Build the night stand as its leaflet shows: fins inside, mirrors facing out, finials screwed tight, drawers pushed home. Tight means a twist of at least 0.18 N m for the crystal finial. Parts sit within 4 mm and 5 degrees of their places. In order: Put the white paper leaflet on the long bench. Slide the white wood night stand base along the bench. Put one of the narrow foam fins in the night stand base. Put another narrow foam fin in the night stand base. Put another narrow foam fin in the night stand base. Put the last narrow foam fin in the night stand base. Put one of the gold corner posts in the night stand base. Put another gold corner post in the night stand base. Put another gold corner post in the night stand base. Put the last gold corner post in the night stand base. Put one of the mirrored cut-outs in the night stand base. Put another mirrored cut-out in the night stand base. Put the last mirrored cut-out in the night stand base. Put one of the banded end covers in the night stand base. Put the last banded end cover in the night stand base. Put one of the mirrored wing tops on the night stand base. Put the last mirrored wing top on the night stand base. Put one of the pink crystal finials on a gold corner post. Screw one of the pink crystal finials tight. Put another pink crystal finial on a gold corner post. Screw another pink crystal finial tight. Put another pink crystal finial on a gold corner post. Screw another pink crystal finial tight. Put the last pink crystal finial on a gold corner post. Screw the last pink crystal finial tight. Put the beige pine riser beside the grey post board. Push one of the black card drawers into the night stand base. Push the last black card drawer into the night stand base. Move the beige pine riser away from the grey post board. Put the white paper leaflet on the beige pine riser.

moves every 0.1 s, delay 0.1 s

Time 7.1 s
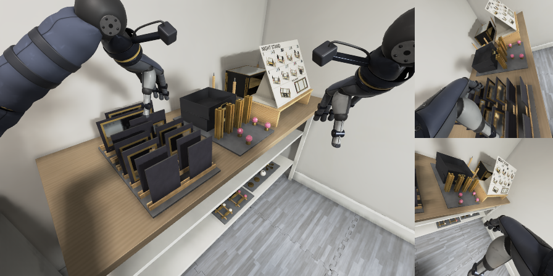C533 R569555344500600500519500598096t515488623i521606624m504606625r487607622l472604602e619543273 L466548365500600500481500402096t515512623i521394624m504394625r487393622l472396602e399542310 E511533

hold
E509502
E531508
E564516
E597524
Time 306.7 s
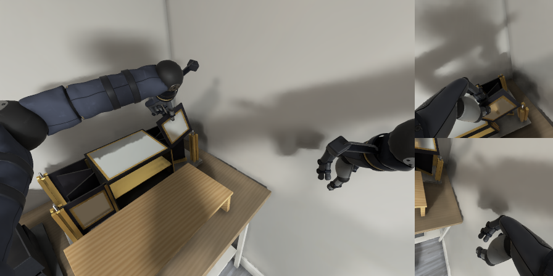C535 R576589331499600500506500600017t515531624i524563625m507563625r490540566l479539559e619512246 L467580397515596523574504433000t515462625i524447626m507447626r490457556l478458551e413544321 E513535

hold
hold
hold
L504500503497500503500
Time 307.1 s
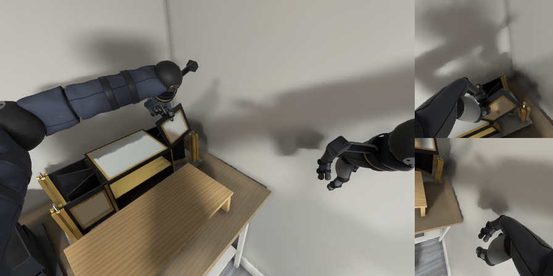C535 R576589331499600500506500600017t515531624i524563625m507563625r490540566l479539559e620512246 L466580397515596523575504433000t515462625i524447626m507447626r490457556l478458551e413544321 E513535

L507501507494500506500
L510503510492500508500
L510503510491500509500
L509503509491500508500e533492508
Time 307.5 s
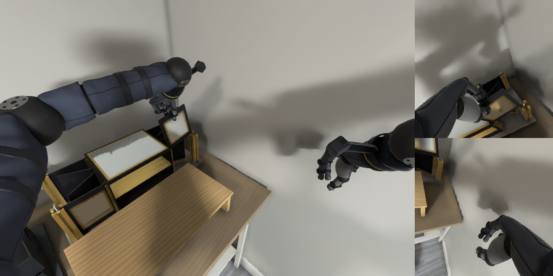C535 R576589331500600500506500600017t515531624i524563625m507563625r490540566l479539559e619512246 L469581400505599512574504433000t515462625i524447626m507447626r490457556l478458551e424543324 E513535

L508503507493500507500e529495506
L506504505496500505500
L504507504497500504500
L502507504498500503500
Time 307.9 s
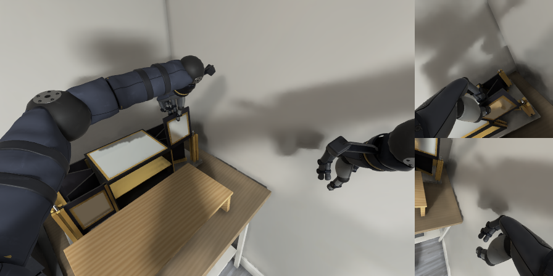C535 R576589331499600500506500600017t515531624i524563625m507563625r490540566l479539559e619512246 L472583402497600504574505433000t515462625i524447626m507447626r490457556l478458551e434542327 E513535

L503507503498500502500
hold
L501501500
hold
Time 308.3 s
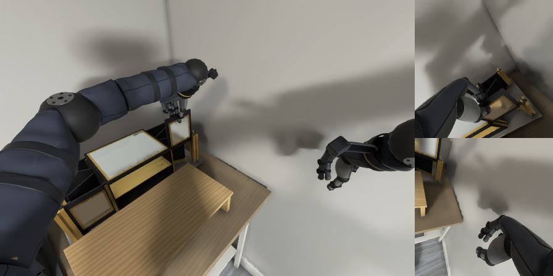C535 R576589331499600500506500600017t515531624i524563625m507563625r490540566l479539559e619512246 L472585403495600502574505433000t515462625i524447626m507447626r490457556l478458551e437543327 E513535

hold
L500506500
L500513500
L500518500499501500500
L500521500
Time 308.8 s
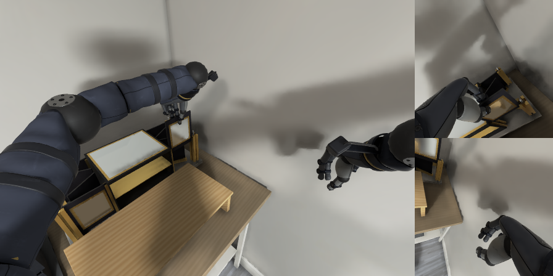C535 R576589331499600500506500600017t515531624i524563625m507563625r490540566l479539559e619512246 L472588403495600502574505433000t515462625i524447626m507447626r490457556l478458551e436544327 E513535

L500528500
L500533500
L499535500e500514502
L499535500e500512501
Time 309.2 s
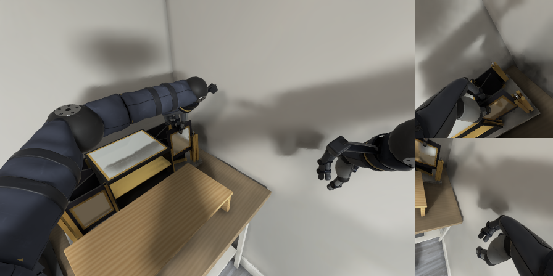C535 R576589331499600500506500600017t515531624i524563625m507563625r490540566l479539559e619512246 L472601403495600501573504432000t515462625i524447626m507447626r490457556l478458551e436552328 E513535

L500530499
L500525499
L500519500
L500515500
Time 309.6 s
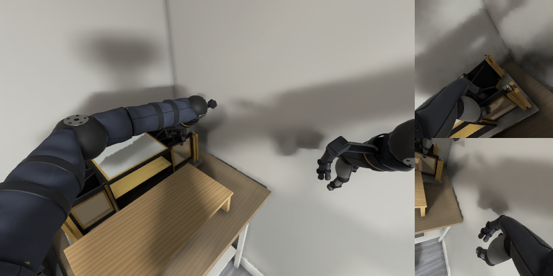C535 R576589331499600500506500600017t515531624i524563625m507563625r490540566l479539559e619512246 L472613403495600501573504432000t515462625i524447626m507447626r490457556l478458551e436556328 E513535

L500508500
hold
hold
hold
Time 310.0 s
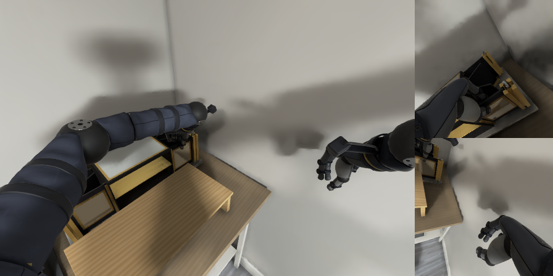C535 R576590331499600500506500600017t515531624i524563625m507563625r490540566l479539559e619512246 L472617403495600501573504432000t515462625i524447626m507447626r490457556l478458551e436558328 E513535

Lt502491497i499504499m499503499
Lt501497499i500501499m500501499
Lt500501500i500499500m500499500
Lt500502500i500498500m500498500
Lt500503500i500497500m500497500
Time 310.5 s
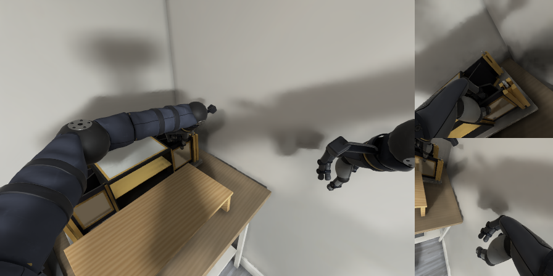C535 R576590331499600500506500600017t515531624i524563625m507563625r490540566l479539559e619512246 L472617403495600501573504432004t515464625i524445626m507445626r490457556l478458551e436558328 E513535

Lt500504500i499496500m500496500
Lt500506500i499491500m500492500r500502503l500501504
Lt500504500i500493500m500494500r500503504l500501503
Li500496499r500502507l501502506
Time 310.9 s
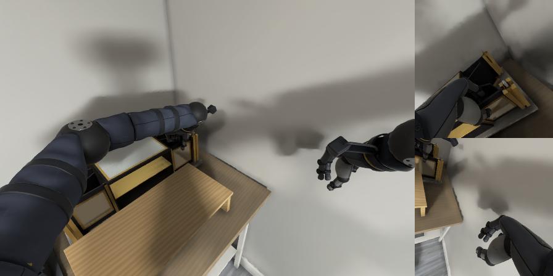C535 R576589331499600500506500600017t515531624i524563625m507563625r490540566l479539559e619512246 L472617403495600501573504432017t515469625i523438626m507438626r490459559l478459553e436558328 E513535

Ll500500503
Lr500500504l500500503
hold
L500498500r500500502l501500502
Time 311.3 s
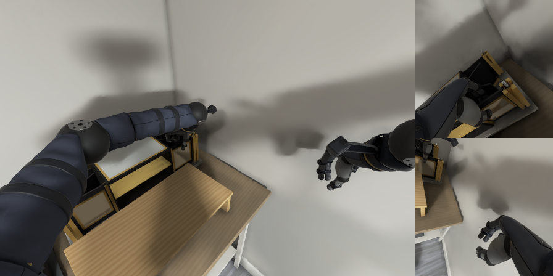C535 R576589331499600500506500600017t515531624i524563625m507563625r490540566l479539559e619512246 L472617403495600501573504432018t515470625i523437625m507437626r490460565l478460557e436558328 E513535

L500492500
L500484500
L500476499l500501501
L500471499
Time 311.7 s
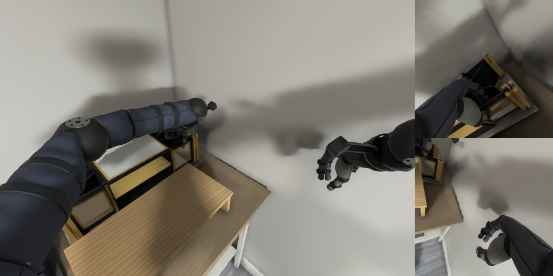C535 R576590331499600500506500600017t515531624i524563625m507563625r490540566l479539559e619512246 L472612403495600501573504432018t515470625i523437625m507437626r490460566l479460559e436557328 E513535

L500473500
L499479500
L500489500
hold
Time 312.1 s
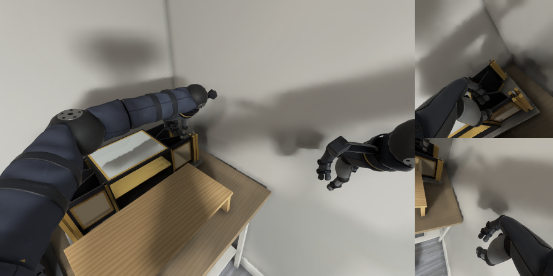C535 R576590331499600500506500600017t515531624i524563625m507563625r490540566l479539559e619512246 L472602403495600501573504432018t515470625i523437625m507437626r490460566l478461560e435552328 E513535

hold
hold
R500498500 L500498500e501495500
R500492500e500492500 L500492500e501489500
R500483500e500484500 L500483500e500482500
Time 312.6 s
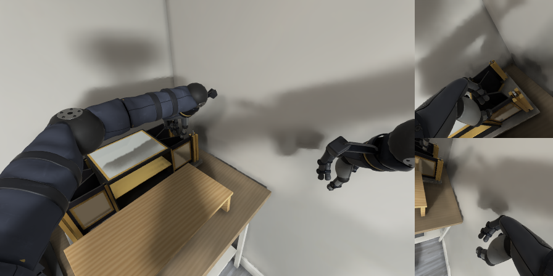C535 R576589331499600500506500600017t515531624i524563625m507563625r490540566l479539559e619511246 L472602403495600501573504432018t515470625i523437625m507437626r490460566l478461560e436550328 E513535

R500476499e500478499 L499476499e500478500
R500472499e500476498 L499473499e500476500
R500474500e499476499 L499474500e500476500
R500477500e499478500 L500477500e501478500
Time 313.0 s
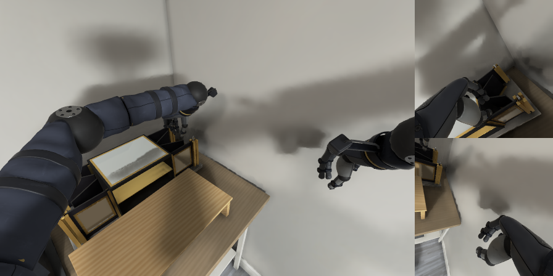C535 R576588331499600500506500600017t515531624i524563625m507563625r490540566l479539559e619510245 L472600403495600501573504432018t515470625i523437625m507437626r490460566l478461560e436549328 E513535

R500480500e500480500 L501480500e501480500
R500482500e500481501 L500482500e500481500
R500488500e501483503 L500487500e500484500
hold
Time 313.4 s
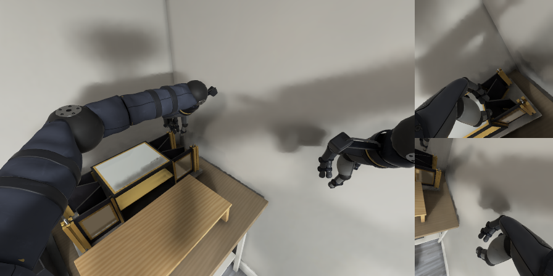C535 R576588331499600500506500600017t515531624i524563625m507563625r490540566l479539559e619510246 L472600403495600501573504432018t515470625i523437625m507437626r490460566l478461560e436549328 E513535

hold
hold
hold
hold
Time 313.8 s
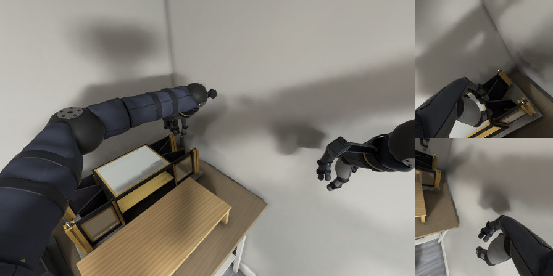C535 R576590331499600500506500600017t515531624i524563625m507563625r490540566l479539559e619512246 L472602403495600501573504432018t515470625i523437625m507437626r490460566l478461560e436551328 E513535

B500500501
B500500507
B500500518
B500500531
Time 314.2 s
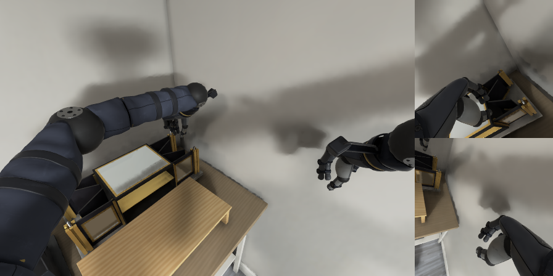C535 R576589331499600500506500600017t515531624i524563625m507563625r490540566l479539559e619512247 L472602403495600501573504432018t515470625i523437625m507437626r490460566l478461560e434551328 E513535

R497499501 L497501500 B500500542
L496500500 B500500552
L497500500500499500500 B500500560
R499500500 B500500567
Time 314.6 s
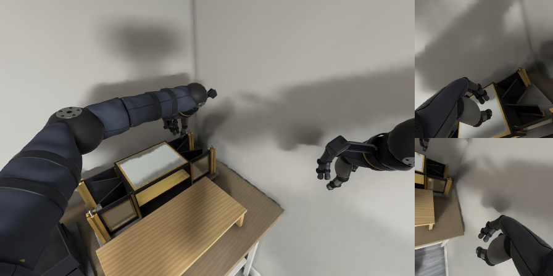C535 R575589331499600500506500600017t515531624i524563625m507563625r490540566l479539559e618512249 L472602403495600501573504432018t515470625i523437625m507437626r490460566l478461560e433551326 E513535

R499500500 L499500499 B500500573
B500500577
B500500579
B500500579
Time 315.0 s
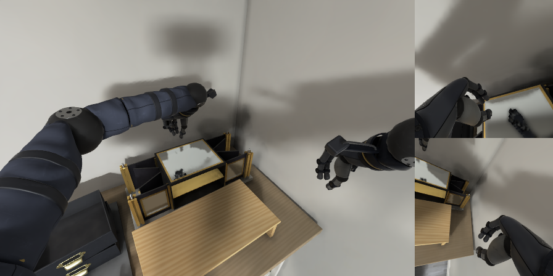C535 R575589331499600500506500600017t515531624i524563625m507563625r490540566l479539559e618512250 L471602403495600501574505433018t515470625i523437625m507437626r490460566l478461560e432551326 E513535

B500500578
B500500575
B500500569
B500500562
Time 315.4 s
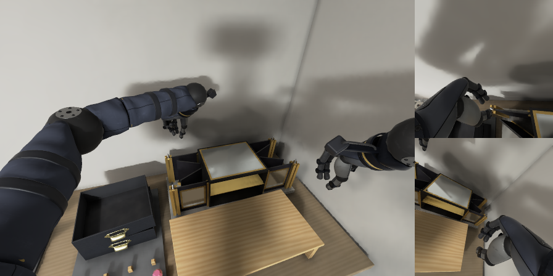C535 R575589331499600500506500600017t515531624i524563625m507563625r490540566l479539559e619511246 L471602403495600501574504433018t515470625i523437625m507437626r490460566l478461560e435551328 E513535

L501499500 B500500554
R501500499 B500500545
B500500534
R502500499 L502500499 B500500523
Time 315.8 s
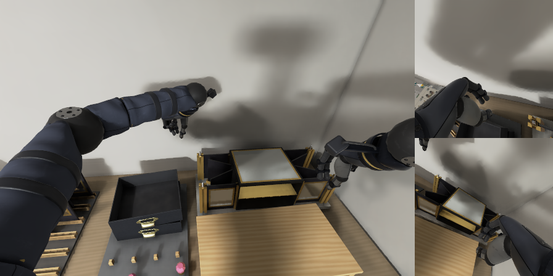C535 R575589331500600500506500600017t515531624i524563625m507563625r490540566l479539559e619512247 L472602403495600501574504433018t515470625i523437625m507437626r490460566l478461560e435551327 E513535

B500500511
R502500499 L503499500
L502499500
hold
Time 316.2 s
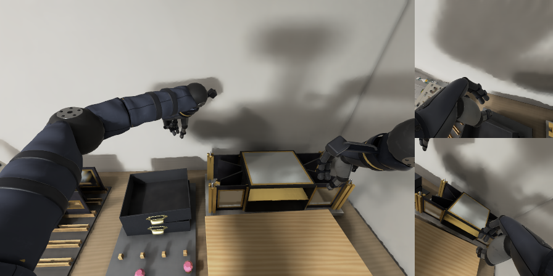C535 R576589331500600500506500600017t515531624i524563625m507563625r490540566l479539559e619512246 L472602403495600501574504433018t515470625i523437625m507437626r490460566l478461560e436551328 E513535

hold
R499499500
hold
hold
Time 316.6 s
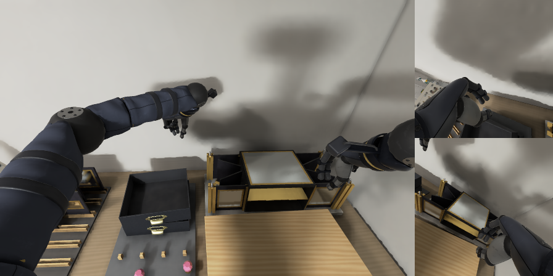C535 R576589331499600500506500600017t515531624i524563625m507563625r490540566l479539559e619512246 L472602403495600501574505433018t515470625i523437625m507437626r490460566l478461560e436551328 E513535

L493500496500503500500
L483500492500505500500
L468500487500508499500
L456500482500510499500
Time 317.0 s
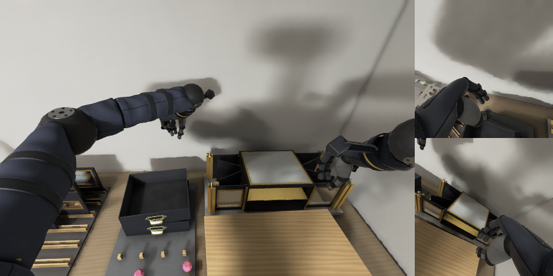C535 R575589331499600500506500600017t515531624i524563625m507563625r490540566l479539559e619512246 L469602402495600501571505430018t515470625i523437625m507437626r490460566l478461560e430551327 E513535

L447501478499511499500
L443501475499512499500e435499468
L442502474499512499500e438500462
L442502474499511499500e443502457
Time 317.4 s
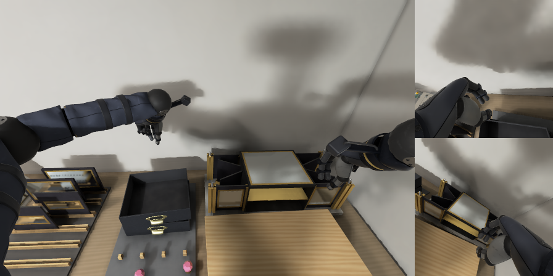C535 R576589331499600500506500600017t515531624i524563625m507563625r490540566l479539559e620512246 L445602392496600502557504418018t515470625i523437625m507437626r490460566l478461560e398551313 E513535

L442504474499511499500
L442503475499511499500
L441505475499511499500
L442506475500512499500
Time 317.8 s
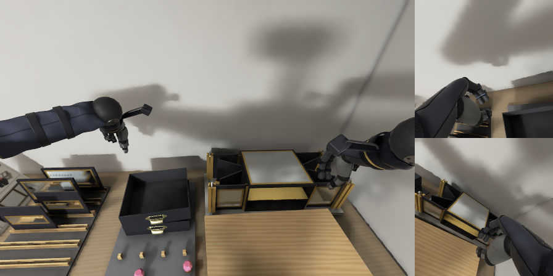C535 R576589331499600500506500600017t515531624i524563625m507563625r490540566l479539559e619512246 L420603381498600501543502410018t515470625i523437625m507437626r490460566l478461560e377554292 E513535

L442506475500512499500
L442507475499511500500
L442509475499511500500
L443511476499511499500
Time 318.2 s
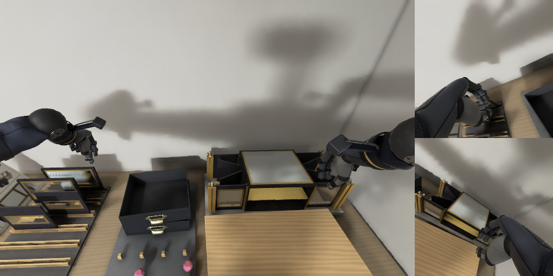C535 R576589331499600500506500600017t515531624i524563625m507563625r490540566l479539559e620512246 L395606370499600501526501404018t515470625i523437625m507437626r490460566l478461560e367558269 E513535

L443515476499512499500
L447519477500512500500
L458528482500510500500
L472534488500508500500
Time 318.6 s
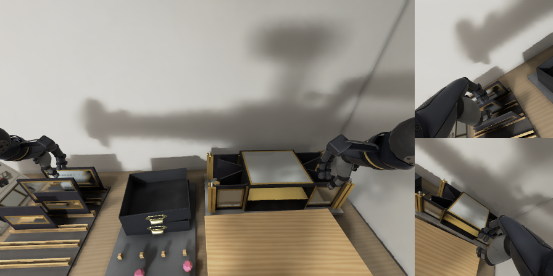C535 R576589331499600500506500600017t515531624i524563625m507563625r490540566l479539559e620512246 L371614360500600501510501400018t515470625i523437625m507437626r490460566l478461560e364559256 E513535

L486532494500505500500
L496524499
L501513500
L501504500
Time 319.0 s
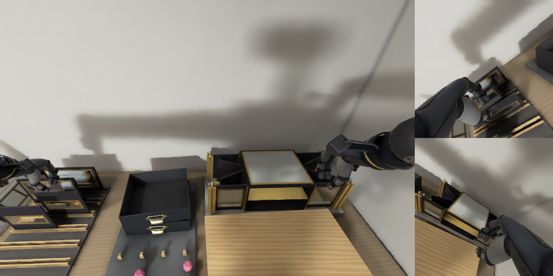C535 R576589331499600500506500600017t515531624i524563625m507563625r490540566l479539559e619511246 L366626358500600500503500400018t515470625i523437625m507437626r490460566l478461560e364559256 E513535

hold
hold
L500508500
L500516500
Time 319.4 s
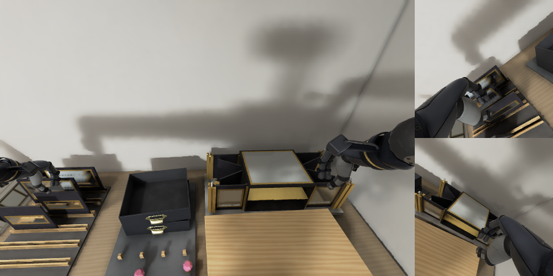C535 R576589331499600500506500600017t515531624i524563625m507563625r490540566l479539559e619511246 L366626358500600501504501400018t515470625i523437625m507437626r490460566l478461560e364559256 E513535

L500520500
L500521500
L501520500
L500517500
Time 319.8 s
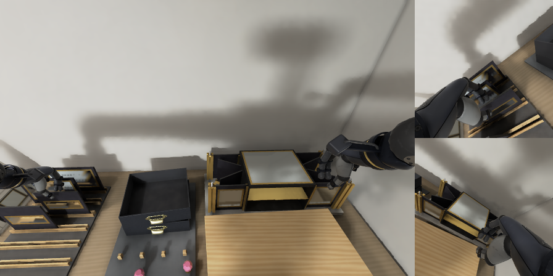C535 R576589331499600500506500600017t515531624i524563625m507563625r490540566l479539559e619511246 L366634358500600500504500400018t515470625i523437625m507437626r490460566l478461560e365559258 E513535

L500510500
hold
hold
Lt500494499i500504500m500505499
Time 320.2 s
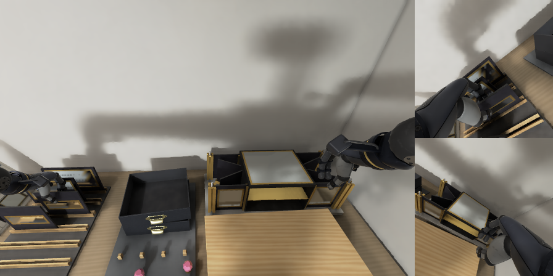C535 R576589331499600500506500600017t515531624i524563625m507563625r490540566l479539559e619511246 L366639358500600500504500400018t515470625i523437625m507437626r490460566l478461560e365559260 E513535

Lt500493499i500505500m500506499
Lt500494500i500505500m500506500
Lt500496500i500505500m500505500
Lt500496500i500505500m500505500
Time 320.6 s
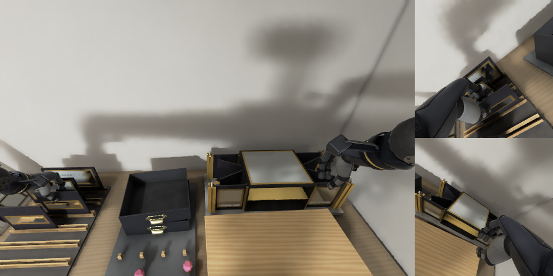C535 R576589331499600500506500600017t515531624i524563625m507563625r490540566l479539559e619511246 L366639358500600500504500400005t515463625i524443625m507444625r490460566l478461560e365559260 E513535

Lt500495500i500505500m500506500
Lt500501500i500506500m499500500
Lt500495498i500502499m499502498
Lt501489496i499502498m499504497r500500497l501500497
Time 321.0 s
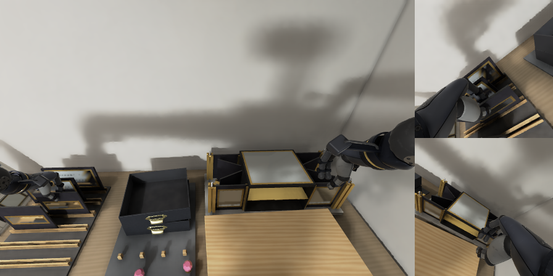C535 R576589331499600500506500600017t515531624i524563625m507563625r490540566l479539559e619512246 L366639358500600500504500400002t515464625i524447626m506446625r490460566l478461560e365559260 E513535

hold
Li499504499r500500497
Li499505498m500505498r500500497l501499497
hold
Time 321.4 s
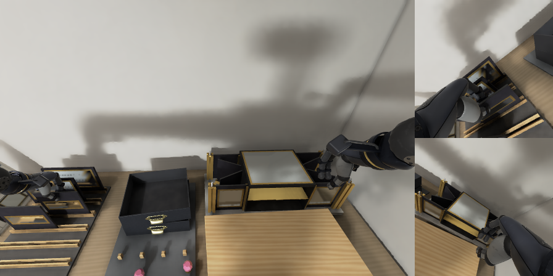C535 R576589331499600500506500600017t515531624i524563625m507563625r490540566l479539559e619511246 L366639358500600500504500400001t515461624i524446626m506446625r490460562l479461556e365559260 E513535

Li499504498r500500497l500499498
Lr500499497l500500498
L500498500
L500490500r500499497l500499498
L500480500
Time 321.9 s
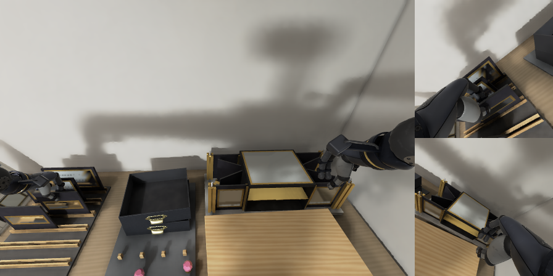C535 R576589331499600500506500600017t515531624i524563625m507563625r490540566l479539559e619511246 L366639358500600500504500400001t515461624i524446625m507446625r490459559l479460553e365559260 E513535

Re501500500 L500465500e498503488
L500452499r500499499l500499499e498503486
L501442500e499503489
L500439500499500500500
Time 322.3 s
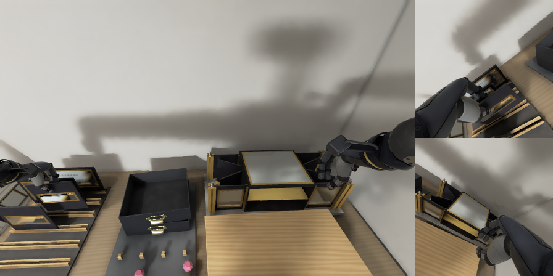C535 R576589331500600500506500600017t515531624i524563625m507563625r490540566l479539559e620512246 L366625358500600501504501400001t515461624i524446625m507446625r490459557l478459551e364560255 E513535

L500436500r499499499
L503439500499502500500
L521454504500509501500
L540471507500517502500
